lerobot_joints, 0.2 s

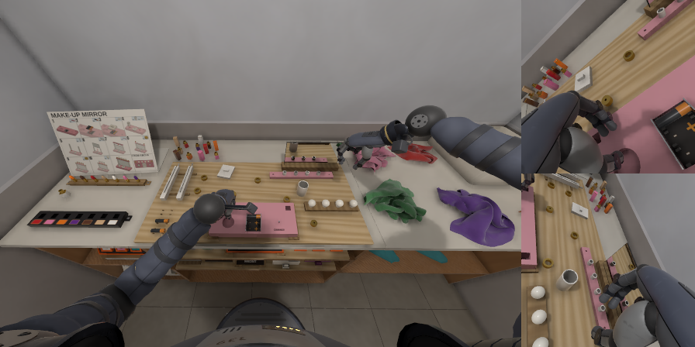R joints 85 67 -87 94 105 -55 -28, 560 -305 1033, 0 0 -100, 64 77 0, 31, tips 16 23 125, 24 69 126, 6 70 125, -10 40 66, -21 39 60. L joints 16 23 -39 124 2 -94 44, 453 113 890, 0 2 -100, -100 1 0, 27, tips 15 -26 124, 23 -68 125, 7 -68 126, -10 -40 66, -21 -39 60. Torso joints 745. Base. Head 0 48. Camera 129 1 1455, 67 0 -74, 0 -100 0
{"right_j1.pos": 85.3, "right_j2.pos": 66.6, "right_j3.pos": -86.9, "right_j4.pos": 93.8, "right_j5.pos": 104.6, "right_j6.pos": -55.1, "right_j7.pos": -28.2, "right_grip.pos": 32, "right_thumb_x.pos": 15.6, "right_thumb_y.pos": 23.5, "right_thumb_z.pos": 124.7, "right_index_x.pos": 24.1, "right_index_y.pos": 69.4, "right_index_z.pos": 125.8, "right_middle_x.pos": 6.4, "right_middle_y.pos": 69.5, "right_middle_z.pos": 125.2, "right_ring_x.pos": -9.6, "right_ring_y.pos": 40.3, "right_ring_z.pos": 65.6, "right_little_x.pos": -21.3, "right_little_y.pos": 38.9, "right_little_z.pos": 59.6, "left_j1.pos": 15.8, "left_j2.pos": 22.9, "left_j3.pos": -39.2, "left_j4.pos": 124.0, "left_j5.pos": 2.5, "left_j6.pos": -93.7, "left_j7.pos": 43.6, "left_grip.pos": 28, "left_thumb_x.pos": 15.0, "left_thumb_y.pos": -26.0, "left_thumb_z.pos": 124.3, "left_index_x.pos": 23.4, "left_index_y.pos": -67.6, "left_index_z.pos": 124.9, "left_middle_x.pos": 6.7, "left_middle_y.pos": -67.6, "left_middle_z.pos": 125.6, "left_ring_x.pos": -9.5, "left_ring_y.pos": -40.4, "left_ring_z.pos": 66.2, "left_little_x.pos": -21.1, "left_little_y.pos": -38.9, "left_little_z.pos": 59.7, "t1.pos": 745.3, "forward.pos": 0.0, "left.pos": 0.0, "turn_left.pos": 0.0, "pan.pos": 0.1, "tilt.pos": 48.0}

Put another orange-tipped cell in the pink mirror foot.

{"right_j1.pos": 85.2, "right_j2.pos": 66.6, "right_j3.pos": -86.9, "right_j4.pos": 93.8, "right_j5.pos": 104.5, "right_j6.pos": -55.0, "right_j7.pos": -28.2, "right_grip.pos": 32, "right_thumb_x.pos": 15.5, "right_thumb_y.pos": 22.7, "right_thumb_z.pos": 124.7, "right_index_x.pos": 24.1, "right_index_y.pos": 69.3, "right_index_z.pos": 125.9, "right_middle_x.pos": 6.4, "right_middle_y.pos": 69.6, "right_middle_z.pos": 125.2, "right_ring_x.pos": -9.6, "right_ring_y.pos": 40.3, "right_ring_z.pos": 65.0, "right_little_x.pos": -21.0, "right_little_y.pos": 39.4, "right_little_z.pos": 59.1, "left_j1.pos": 11.7, "left_j2.pos": 31.8, "left_j3.pos": -31.6, "left_j4.pos": 126.7, "left_j5.pos": 10.2, "left_j6.pos": -88.5, "left_j7.pos": 41.4, "left_grip.pos": 28, "left_thumb_x.pos": 15.0, "left_thumb_y.pos": -25.8, "left_thumb_z.pos": 124.3, "left_index_x.pos": 23.3, "left_index_y.pos": -67.7, "left_index_z.pos": 124.9, "left_middle_x.pos": 6.6, "left_middle_y.pos": -67.7, "left_middle_z.pos": 125.6, "left_ring_x.pos": -9.5, "left_ring_y.pos": -40.4, "left_ring_z.pos": 66.3, "left_little_x.pos": -20.9, "left_little_y.pos": -38.9, "left_little_z.pos": 59.8, "t1.pos": 746.0, "forward.pos": 0.0, "left.pos": 0.0, "turn_left.pos": 0.0, "pan.pos": 0.1, "tilt.pos": 48.0}
